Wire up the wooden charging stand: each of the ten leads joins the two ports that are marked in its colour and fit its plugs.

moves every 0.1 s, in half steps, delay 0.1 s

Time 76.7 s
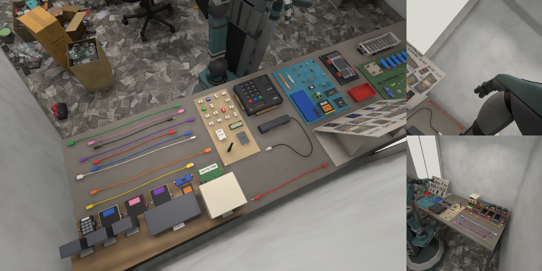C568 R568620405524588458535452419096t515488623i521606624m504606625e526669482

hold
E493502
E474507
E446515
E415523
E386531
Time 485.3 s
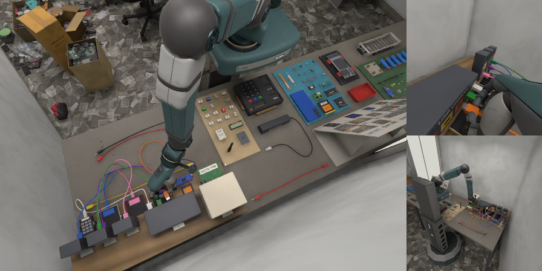C568 R475694271518588456412494453005t518532607i518559608m507545562e498564325

Rt502519489i504483489
Rt502521487i504481487
R504502495500498500500t502523485i504479485
R503500498
R502496499
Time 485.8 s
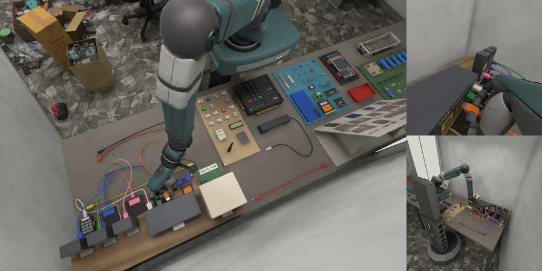C568 R475693270518588456412494453004t518533607i518559608m506545563e498564325

R502492499
R505492496t502519488i504482488m500501499
R504494495t501515491i503485491m500501498
R504498495t500511494i502489494
R504500495t500510494
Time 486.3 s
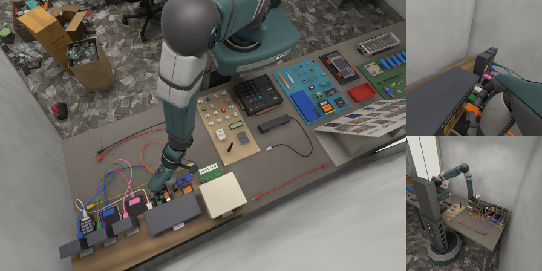C568 R476692270518588456412495453005t518533607i518559608m506546561e499563325

R502500496497500500500t500513493i502487493m500500501
R502498496494502499500t501515491i503485491
R500496497489506498500t502517490i504483490
R502494499486508498500t502519488i504481488
R502494499486508498500t503521486i505480486
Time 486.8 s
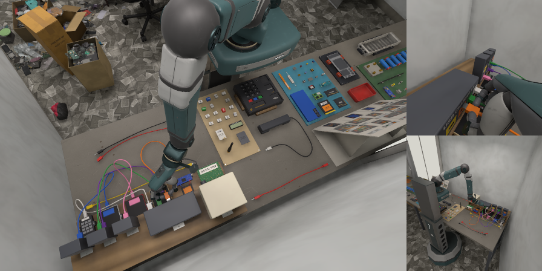C568 R476691269518584449410492456005t518533607i518559608m506546562e499564324

R502496499489506498500t503522486i505479485
hold
R499502498
R497502502
R496504505
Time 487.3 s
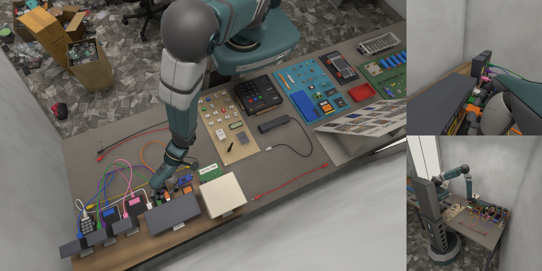C568 R476691269517581444409491459005t518533607i518559608m506546562e499565324

R496510505t502521487i505480487
R498512504t501517490i504484490m500500499
R500508500t501513492i503487492
R500504500498500501500t500510494i502489494
hold
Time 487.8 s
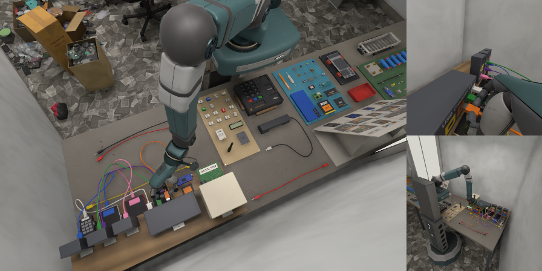C568 R476693270516581444409490459005t518533607i519559608m506546561e498567323

Rm500500501
hold
hold
R503500500502498503500
R503500500504494505500
R503500500504494505500
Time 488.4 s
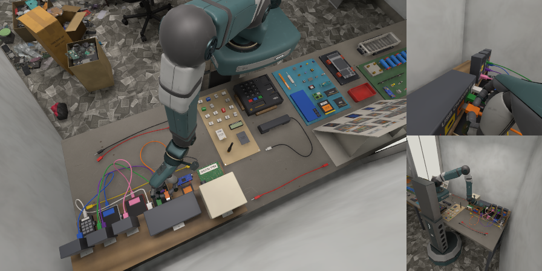C568 R476693270516582445410489458005t518533607i518559608m506546562e498567323

R503500500504496505500
hold
hold
R502500496500500500500
R504500495
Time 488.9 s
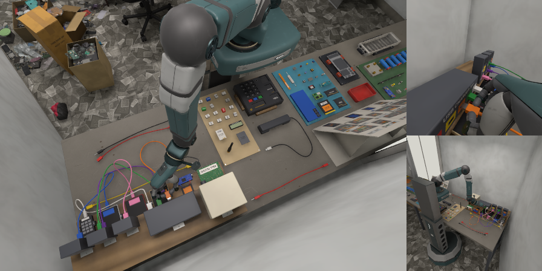C568 R476693270515583447411488456005t518533607i518559608m506546562e498567323

R502502496
R502500496500500500500
R502500493t500512493i502488493
R502500493t501514492i503486492
R501502492500500500500t501516491i503484490
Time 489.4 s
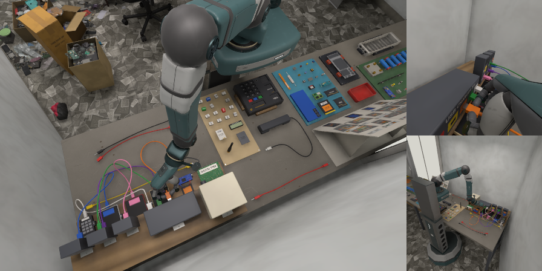C568 R477693269516583447411488455005t517533607i518559608m506546562e499567323

R503502490t502518489i504482488
Rt503520488i504480487
Rt504522486i503479485
Ri504479485
hold
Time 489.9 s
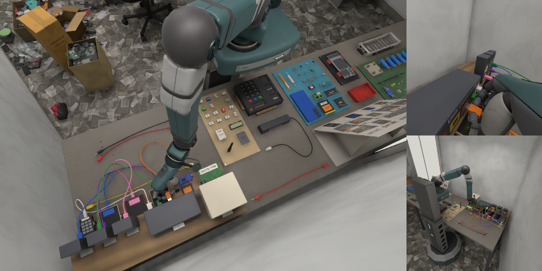C568 R477693269516583447411488455004t516533606i519559608m506546562e499568323

hold
R499500496500500500500
hold
hold
hold
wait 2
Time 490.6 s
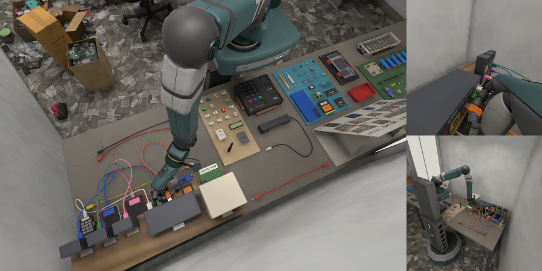C568 R477693269516583447411488455004t516533606i518559608m506546562e499568323

R498494504500502500500
R494486512500504497500
R494470512501506494500t504520487i504480486
R496456505500506493500t503516490i503483489m500500499
R505458484500504490500t502512493i502487492
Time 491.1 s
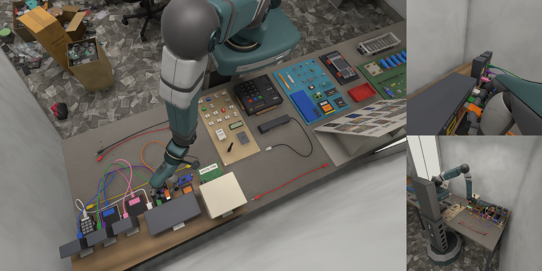C568 R476687270517582446409491458004t518533606i519559608m506546562e500561326

R513468460499502488500t501510495i501489494
R519484446500498490500
R522494443500496493500m500500501
R520500450498496494500
R517504460499496496500
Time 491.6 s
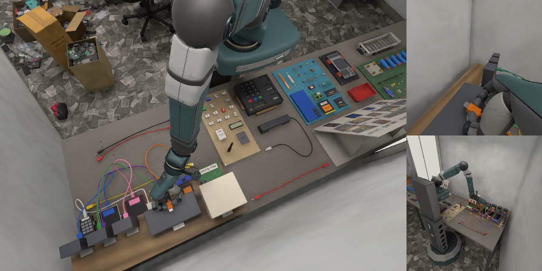C568 R481683257524580445410499457004t518533607i518559608m506546562e505559324

R511510474
R506514488
R502510496
hold
hold
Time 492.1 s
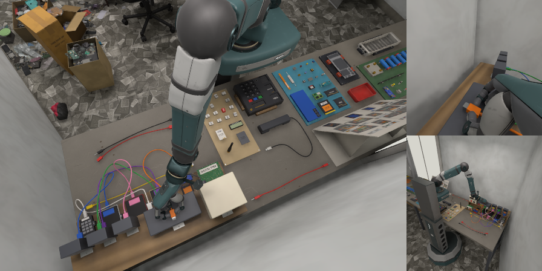C568 R483685254526580446410500456004t518533607i518559608m506546562e506562322

hold
hold
hold
hold
hold
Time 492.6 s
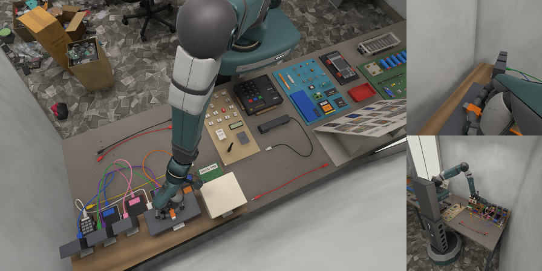C568 R483685254526580446410500456004t518533607i518559608m506546562e506562322

hold
hold
hold
hold
hold
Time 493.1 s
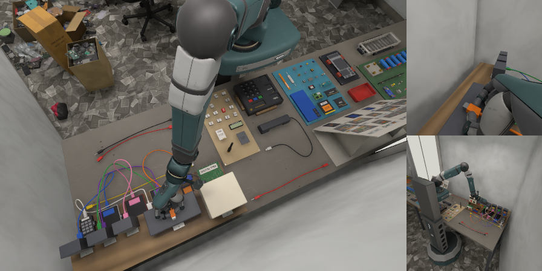C568 R483685254526580446410500456004t518533607i518559608m506546562e506562322

hold
hold
hold
hold
Rt501509495i502491495
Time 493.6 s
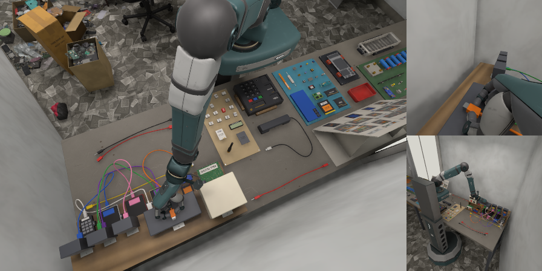C568 R483685254526580446410500456004t518533607i518559608m506546562e506562322

Rt500504498i501496498
Rt500499500i500501500
Rt500497500i500503500
R500500503496504498500t500495500i499504500
R499498506492506496500t500494500i499506499m500499504
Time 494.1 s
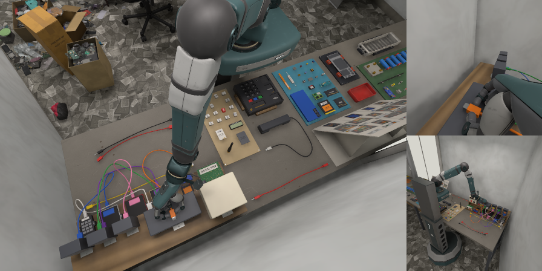C568 R483685254526579445410500457009t518530607i518562608m506546562e505562322

R498498507492506496500t500497500m500499506
R498500507492506496500t500499500i500502500
R498500504t500501500m500500506
Rm500500505
Rt500501500m500499505
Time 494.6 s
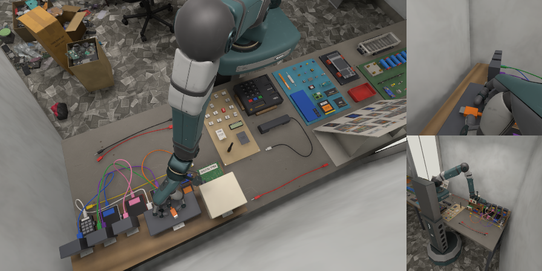C568 R482685255525576440408500461013t518527607i518566608m506544571e505563322

hold
hold
R502498503t500505500i500495500m500500501
R503498508503498500500m500500501
Ri501494500
R501500502i501494500
